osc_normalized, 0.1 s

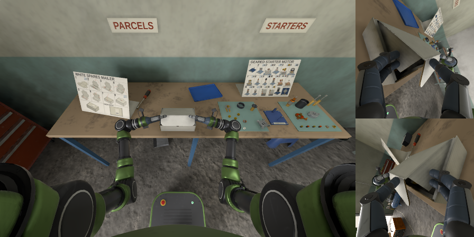R 580 -106 979, 51 81 -30, 41 -53 -74, 61, tips 0 -40 146, 12 38 146, -12 38 147. L 581 106 979, 50 -81 -29, -42 -53 74, 61, tips 0 40 146, 12 -38 146, -12 -39 146. Base. Head 0 53. Camera 107 0 1590, 61 0 -80, 0 -100 0

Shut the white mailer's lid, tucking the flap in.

[0.000, 0.000, 0.000, 0.000, 0.000, 0.000, 0.07, 0.000, 0.000, 0.000, 0.000, 0.000, 0.000, 0.000, 0.000, 0.000, -0.008, 0.009, 0.034, 0.013, 0.013, 0.015, 0.07, 0.000, 0.000, 0.000, 0.000, 0.000, 0.000, 0.000, 0.000, 0.000, 0.000, 0.000, 0.000, 0.000, 0.000]
